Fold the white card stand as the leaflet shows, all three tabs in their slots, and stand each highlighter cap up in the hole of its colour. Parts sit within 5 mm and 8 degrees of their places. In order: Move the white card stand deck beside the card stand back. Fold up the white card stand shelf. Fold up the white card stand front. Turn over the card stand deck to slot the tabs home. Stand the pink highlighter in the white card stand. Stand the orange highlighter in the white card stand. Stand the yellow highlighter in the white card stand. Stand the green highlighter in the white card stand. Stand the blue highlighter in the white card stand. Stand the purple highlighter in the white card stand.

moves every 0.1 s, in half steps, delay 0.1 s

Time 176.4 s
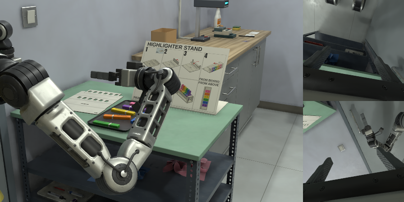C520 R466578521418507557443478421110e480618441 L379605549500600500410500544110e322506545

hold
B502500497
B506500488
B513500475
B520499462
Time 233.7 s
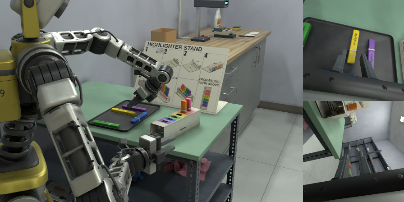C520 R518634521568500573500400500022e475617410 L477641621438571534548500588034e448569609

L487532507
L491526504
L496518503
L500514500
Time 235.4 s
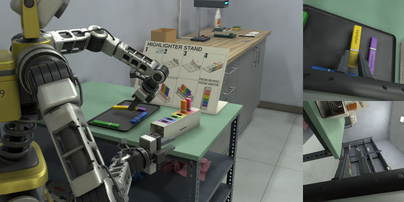C520 R518634521568500573500400500022e475617410 L481637619455584531532482593021e442564614

L543446473513466439500
L549440465513468439500
L555436458510468440500
L559436454509466439500e482462504
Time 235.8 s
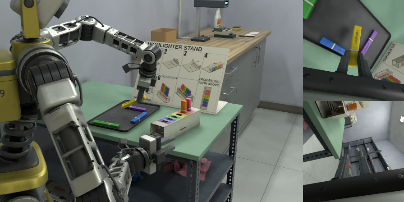C520 R518634521568500573500400500022e475617410 L492624611490594533496467594021e433555619

L564440450509464439500
L567442444509464439500
L569444436509464439500
L572450429509462439500
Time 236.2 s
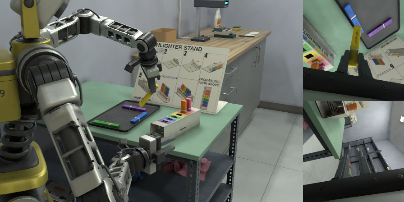C520 R518634521568500573500400500022e475617410 L505613600519590539461470587021e435550617

L577460420508462441500
L578472414506462445500e574494439
L570494424505464451500e575506433
L558510440502470461500e563518438
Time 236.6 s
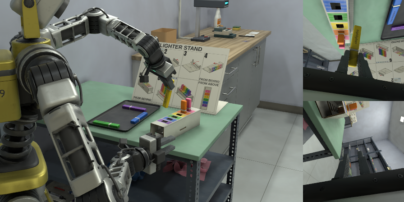C520 R518634520568500573500400500022e475617410 L521607582540575553429489570021e450549604

L532512467500482478500
hold
L501500503
hold
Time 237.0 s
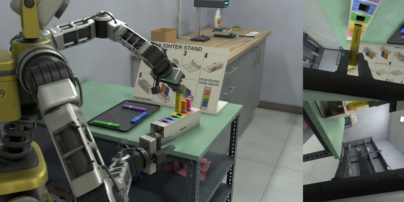C520 R518634521568500573500400500022e475617410 L526608578543571556423496564021e455551599

L502502501
L505506507
L508510515501500498500
L507512513
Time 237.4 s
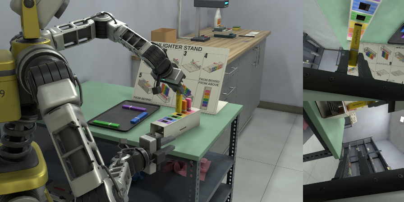C520 R518634521568500573500400500022e475617410 L527609580544570556423496564021e455552600

L502514505
L500518500
L500522500
L500532500
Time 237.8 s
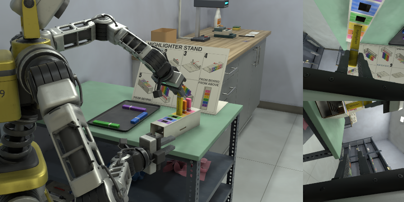C520 R518634521568500573500400500022e475617410 L527614581544570556423496564021e455554600

L500542500
L500542500
L498536499e504514497
L498530499e505510496
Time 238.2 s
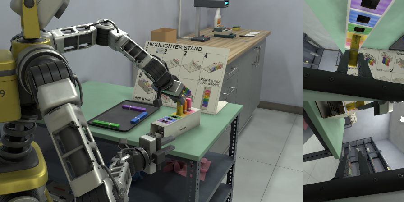C520 R518634521568500573500400500022e475617410 L527622581544570556423496564021e456559599

L500530500
L499528502
L499520502
L500510500
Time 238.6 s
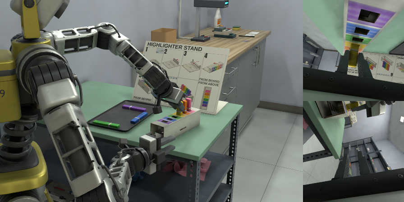C520 R518634521568500573500400500022e475617410 L527628581544570556423496564021e457562599

hold
hold
L500502500499500502513
hold
L500500500
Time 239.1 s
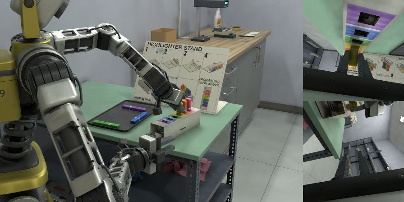C520 R518634521568500573500400500022e475617410 L527628581543571556423496564034e457562598

hold
L498498499
L496490495
L490482493499502502500
L479478494497510514500
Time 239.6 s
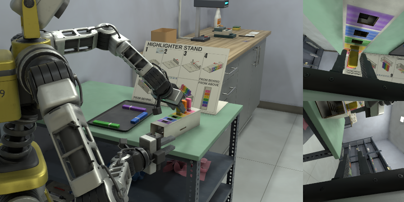C520 R518634521568500573500400500022e475617410 L526627580543571556424496564034e456561599

L464480500496520529500
L454490506493530544500e471470530
L445504510491536554500e472478528
L438512516491536558500e473486527
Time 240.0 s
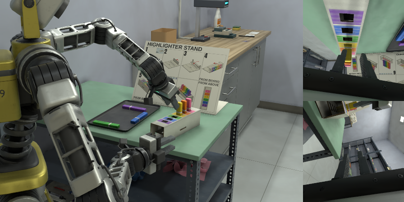C520 R518634521568500573500400500022e475617410 L518624580533582546439481577034e451556605

L433514517491534558500e478492520
L430516518491534558500
L428516517488534559500
L427516516487532561500
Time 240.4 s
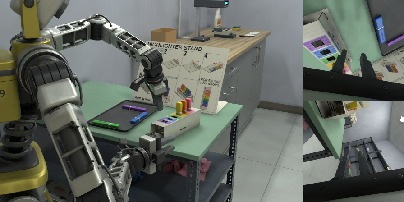C520 R518634521568500573500400500022e475617410 L503627584504594534473468591034e446555609

L423516515487532561500
L422516512487532561500
L420516511488530559500
L419516508485530560500e506520496
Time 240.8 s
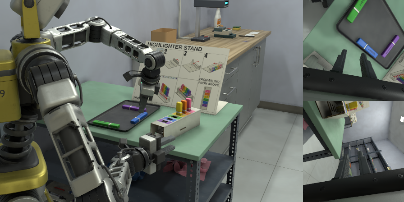C520 R518634521568500573500400500022e475617410 L483631587464589528514476596034e446559610

L421516505483530559500e511520492
L432518501484526553500e512522490
L448520500487520543500e517512484
L470514501492512525500e514500487
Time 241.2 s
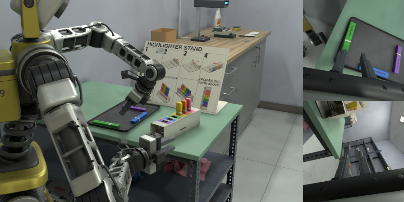C520 R518634521568500573500400500022e475617410 L469635588437573528538498592034e449563608

hold
hold
hold
L491514495503500499497
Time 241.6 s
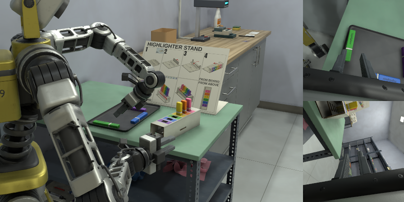C520 R518634521568500573500400500022e475617410 L467636588435571528540500592033e449563607

L480528490
L477536493500500500500
L480536499
L486532502
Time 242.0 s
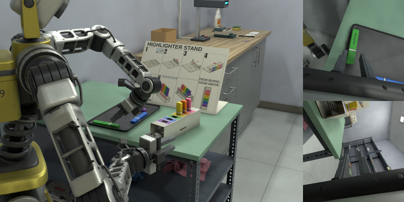C520 R518634521568500573500400500022e475617410 L463642587435571529540500592031e449566608

L491522504
L500510513
L508504520
L507502513
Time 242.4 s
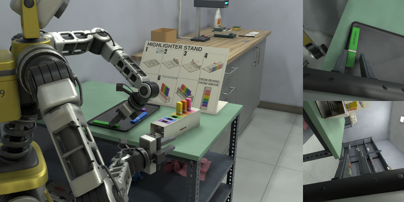C520 R518634521568500573500400500022e475617410 L463645589435571528540500592031e448568608

L503504504
L500508500
L500512500
hold
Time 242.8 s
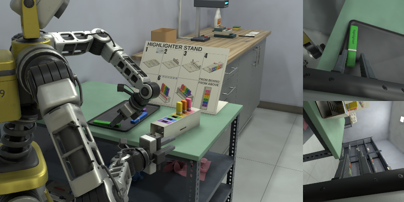C520 R518634521568500573500400500022e475617410 L463647590435571528540500592031e448569608

hold
L500500500500500500469
hold
hold
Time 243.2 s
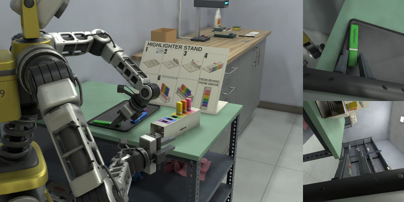C520 R518634521568500573500400500022e475617410 L463647590435571528540500592021e448569608

hold
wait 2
L513474496509500482500
L527450491517498462500
L537446490523494447500e486434511
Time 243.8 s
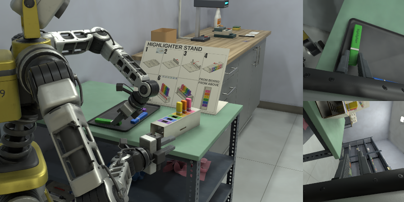C520 R518634521568500573500400500022e475617410 L466642589446577533539488591021e447564610

L542454488526490439500e484440510
L550450485524486436500e487450504
L559442481522484435500
L565436477518480435500
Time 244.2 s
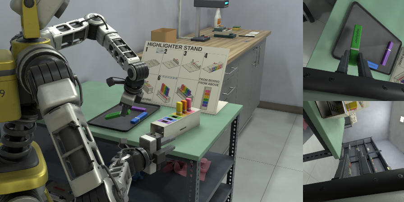C520 R518634521568500573500400500022e475617410 L479629585487588547512455588021e444552610

L570432473514478433500
L571432471510474433500
L575434468504470435500
L579436468499466436500e519472472
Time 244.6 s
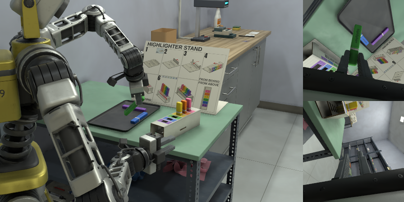C520 R518634521568500573500400500022e475617410 L493616579517584552475453584021e446545607

L582440468494464436500
L588452469491462439500
L591468472486462444500
L582496488483464449500
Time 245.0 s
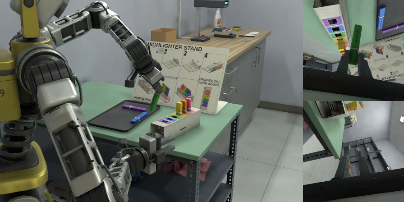C520 R518634521568500573500400500022e475617410 L512605572538575555436479574021e452543599

L564518501485470459500
L538518506491482478500
L513508502497494492500
hold
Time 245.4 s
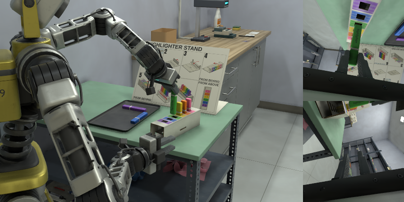C520 R518634521568500573500400500022e475617410 L521608573544570556423498564021e455548597

L497502501
hold
hold
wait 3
L504506509e497496501
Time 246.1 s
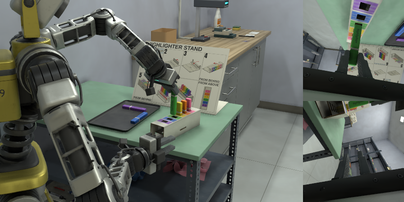C520 R518634521568500573500400500022e475617410 L521608573544570556423498564021e455548597

L510510516
L507512513
L503514504498500499500
L500518500
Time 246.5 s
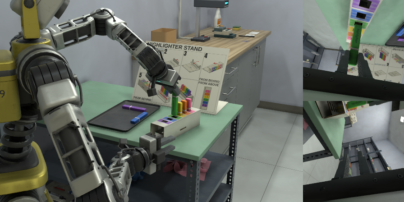C520 R518634521568500573500400500022e475617410 L522610575544571556423498564021e455549598

L500522500
L500534500
L500542500
L500540500
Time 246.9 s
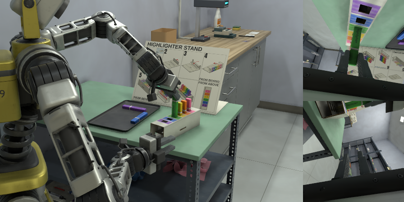C520 R518634521568500573500400500022e475617410 L522616575544571555423498564021e456553598

L498534499
L497532501e505510496
L499532502
L500526500
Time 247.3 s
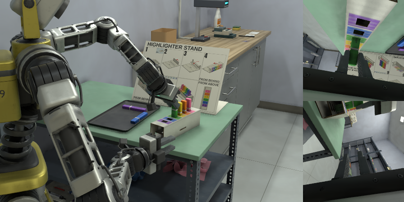C520 R518634521568500573500400500022e475617410 L522624575544570555423498564021e457556597

L500520500
L500510500
hold
hold
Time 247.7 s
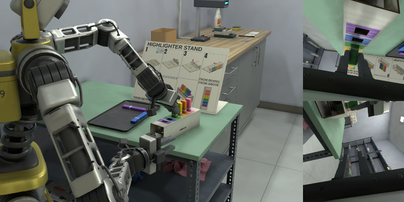C520 R518634521568500573500400500022e475617410 L522627575544570555423498564021e458558597

L500502500500500500513
hold
L500502500
hold
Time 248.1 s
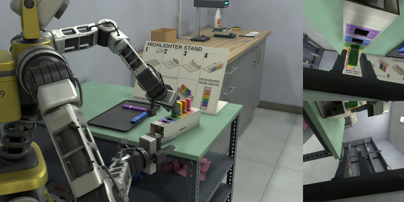C520 R518634521568500573500400500022e475617410 L522628575544570555423498564034e458558597

L497494496
L495486493
L489476486500502509500
L481466479500506527500
L477466475500512545500
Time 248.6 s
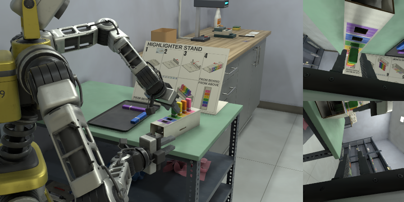C520 R518634521568500573500400500022e475617410 L520624573541573555424494565034e458555596

L474474476500518558500
L469480477496524565500
L459480479491526565500e508486484
L450484483491530563500e505490491
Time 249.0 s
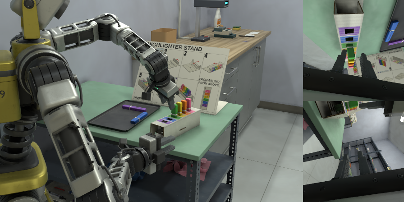C520 R518634521568500573500400500022e475617410 L513618568513586549444466575034e460551592

L444492496488532559500e499498502
L442502508486534558500
L445506519483538556500
L450512524480542553500e492506516
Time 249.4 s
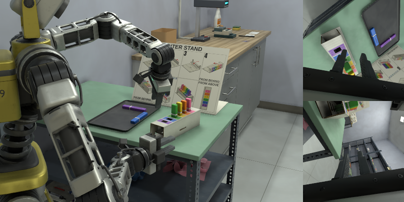C520 R518634521568500573500400500022e475617410 L501617568485590541483457589034e458552595

L453516530479544550500e490500515
L457516532479548545500e486498518
L459518535477552540500e486496518
L463520537479556536500e483496520
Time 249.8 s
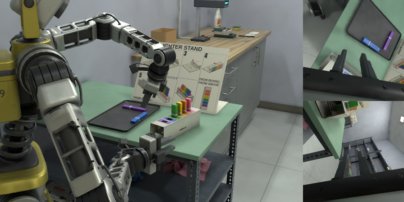C520 R518634521568500573500400500022e475617410 L491620574465587535529474592034e455552599

L467520539480558530500e485504521
L471520539483562525500
L473522540485564521500
L477524540489566517500
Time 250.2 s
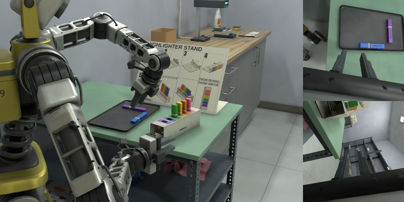C520 R518634521568500573500400500022e475617410 L484625583463584539570497571034e451553604

L480524539495568511500
L484522537502568505500e471490526
L488520537506568501500e472496524
L492520534512568499500
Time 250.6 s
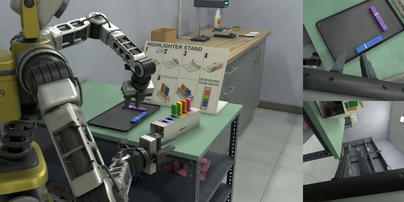C520 R518634520568500573500400500022e475617410 L480630592485583554598504521034e445553610

L494522533518566496500
L498520526522560493500
L502518519522552491500e486516513
L503514511517536493500e489526512
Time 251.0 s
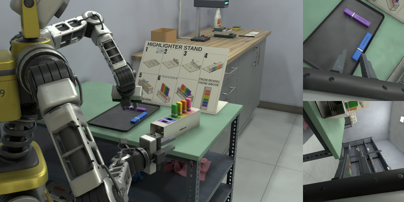C520 R518634521568500573500400500022e475617410 L479634598513575565598501480034e441554614

L500506504506516496500e491516509
hold
L502500501501500498500
L502500501
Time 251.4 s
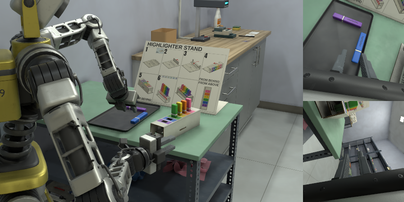C520 R518634521568500573500400500022e475617410 L479636598522571567595500469034e440556615

hold
hold
hold
L501498498
hold
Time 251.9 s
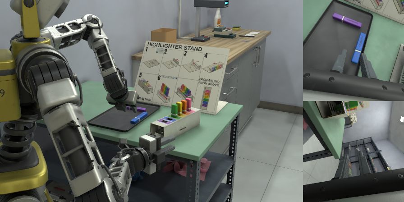C520 R518634521568500573500400500022e475617410 L479635598522571567595500469034e440556615

hold
hold
L512514504
L524528506
L524536510e509532496
